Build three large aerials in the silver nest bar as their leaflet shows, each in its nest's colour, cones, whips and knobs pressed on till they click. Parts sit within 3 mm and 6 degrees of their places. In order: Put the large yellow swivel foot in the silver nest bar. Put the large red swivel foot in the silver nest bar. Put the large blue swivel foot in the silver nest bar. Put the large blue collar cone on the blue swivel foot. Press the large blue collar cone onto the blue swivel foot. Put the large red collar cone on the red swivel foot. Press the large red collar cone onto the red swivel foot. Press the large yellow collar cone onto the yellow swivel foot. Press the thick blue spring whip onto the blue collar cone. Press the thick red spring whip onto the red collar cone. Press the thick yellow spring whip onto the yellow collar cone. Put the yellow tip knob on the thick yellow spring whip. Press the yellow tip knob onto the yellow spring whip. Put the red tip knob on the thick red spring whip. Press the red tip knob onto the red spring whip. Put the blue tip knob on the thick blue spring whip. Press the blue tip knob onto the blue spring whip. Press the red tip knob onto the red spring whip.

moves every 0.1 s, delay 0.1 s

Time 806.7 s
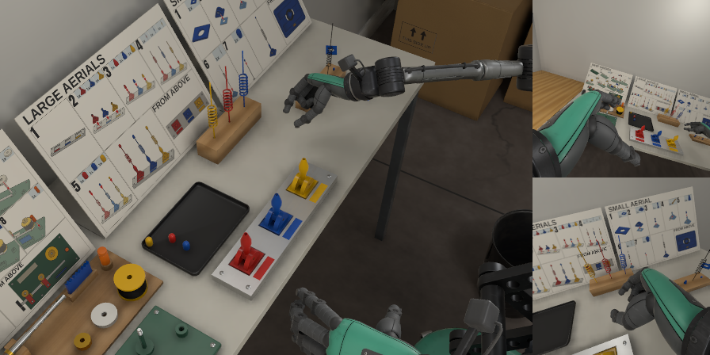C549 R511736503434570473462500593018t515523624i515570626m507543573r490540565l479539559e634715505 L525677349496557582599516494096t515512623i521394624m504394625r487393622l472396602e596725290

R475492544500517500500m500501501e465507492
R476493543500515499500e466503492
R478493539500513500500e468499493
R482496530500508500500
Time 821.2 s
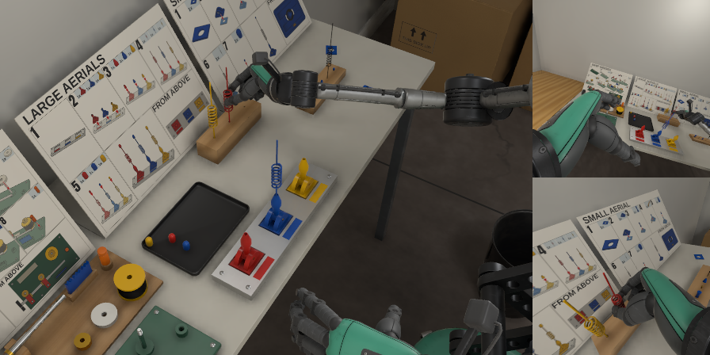C549 R480740516425566503504500600006t515531624i516560626m506543573r490540565l479539558e599720488 L525677349496557582599516494096t515512623i521394624m504394625r487393622l472396602e596725290

Rm500500497r500500497l501501497
R500498500t501513496i502486495m500500497r500500497
R500491500t501511497i502488496m500500497r500500497
R500482500t501509498i502489497m500500497r500500497l500500498
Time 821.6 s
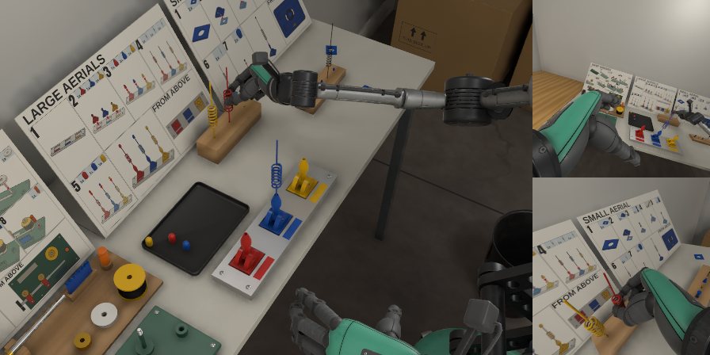C549 R480739516425566503504500600005t515532624i516560626m507544569r490540561l479540554e599720488 L525677349496557582599516494096t515512623i521394624m504394625r487393622l472396602e596725290

R501477500i501490497m500500497l500500498
R501477500t501508498i501491497m500500497r500501498e498493506
R500478498i501492498m500500497l500501499
R500481494t501508498i501493498m500501498
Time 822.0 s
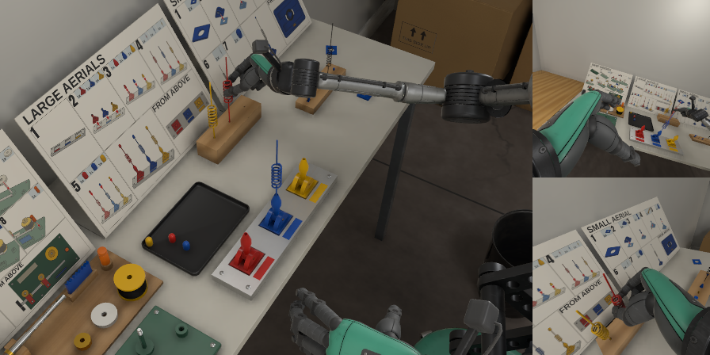C549 R480731516425566503504500600006t515531624i516559626m507544566r491540558l479540552e598718490 L525677349496557582599516494096t515512623i521394624m504394625r487393622l472396602e596725290

R501483483r499501499
R502484471500498500500t501507498r499502499
R503483459500495500500m500500501
R503482453499492500500e498502496
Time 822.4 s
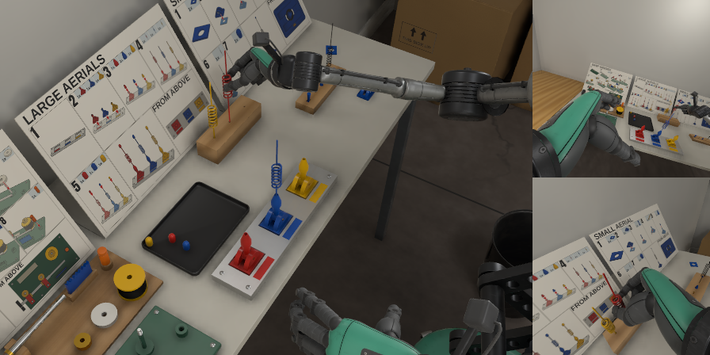C549 R480723507425566502502500600007t515531624i516560626m507545564r490542557l479541552e597718488 L524677349496557582599516494096t515512623i521394624m504394625r487393622l472396602e596725290

R502481450499489500500i501493498r500500501e497501497
R501481450499487500500e496501496
R501482450499486499500l500500501e495501494
R501481450499486499500e493499494
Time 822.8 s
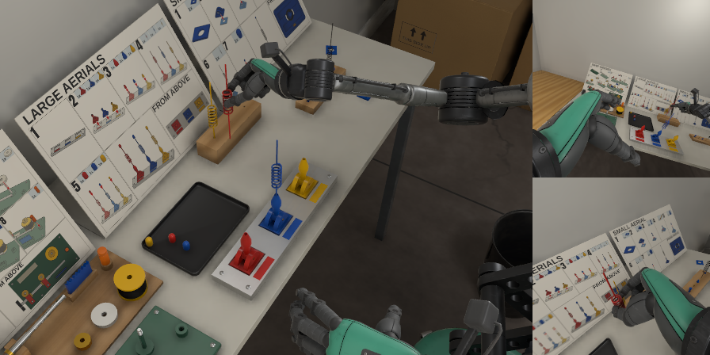C549 R481715485425566489486501599007t515531624i516560626m507545564r490542558l479541552e596718486 L525677349496557582599516494096t515512623i521394624m504394625r487393622l472396602e596725290

R502481450499486500500e492498493
R502481449499486500500e490498492
R501482449499486499500
R501482449500487499500
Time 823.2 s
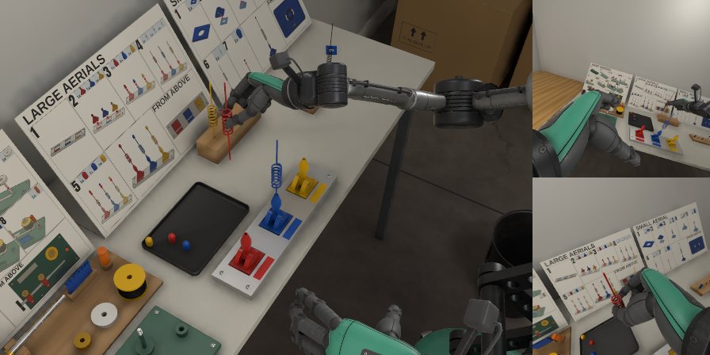C549 R482707463430566474467502594007t515531624i516560626m507545564r490542558l478541553e591718483 L525677349496557582599516494096t515512623i521394624m504394625r487393622l472396602e596725290

R503484448500489500500
R505487448499491500500e487497484
R509496451
R512504456500498500500
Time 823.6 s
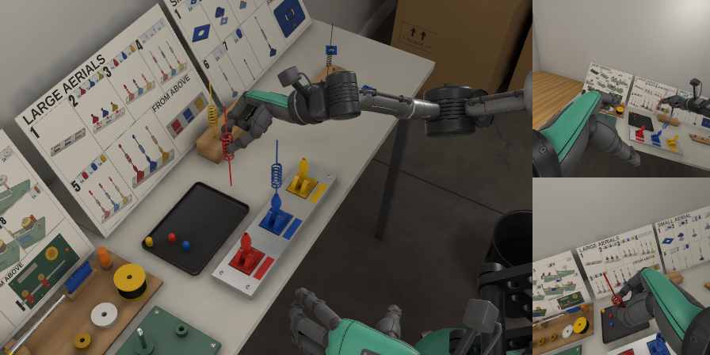C549 R484702444435567464454503589007t515531624i516560626m507545564r490542558l478541553e587717477 L524677349496557582599516494096t515512623i521394624m504394625r487393622l472396602e596725290

R514517467500499500500
R513525478
R509525488
R504519495
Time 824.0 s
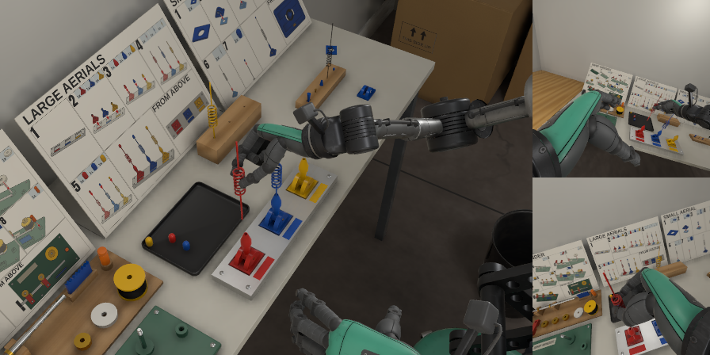C549 R489710428435567463453503588007t515531624i516560626m507545564r490542558l478541553e589722471 L525677349496557582599516494096t515512623i521394624m504394625r487393622l472396602e596725290

R501511499e504502503
R500505500
hold
hold
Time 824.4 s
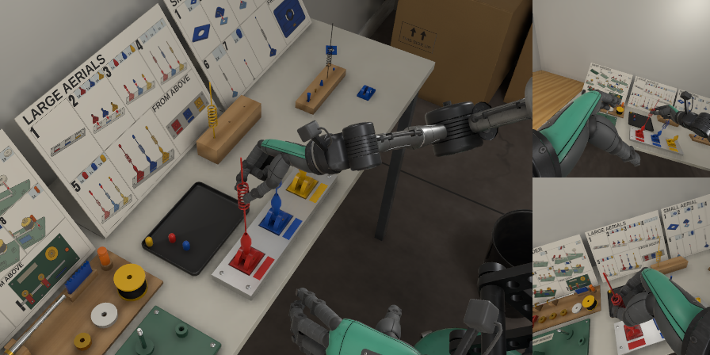C549 R490714428435566463452503588007t515531624i516560626m507545564r490542558l478541553e590723472 L525677349496557582599516494096t515512623i521394624m504394625r487393622l472396602e596725290

R501502501500500501500
R502504501501500501500
R502504500501500501500
R500503500
